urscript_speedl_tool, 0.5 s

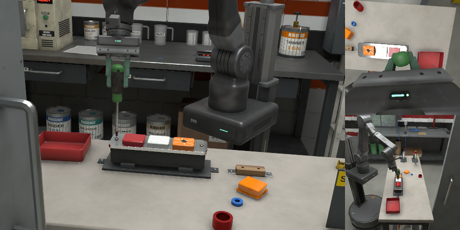R -132 308 1028, 2 92 -39, -100 -1 -8, 32. Base. Camera 546, 2 36 93, 100 -5 0

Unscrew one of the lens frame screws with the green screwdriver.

speedl(in_tool([0.005, 0.000, 0.003, -0.65, -0.02, 1.52]), a=5)
rq_move(255)
set_base([0.000, 0.000, 0.000])
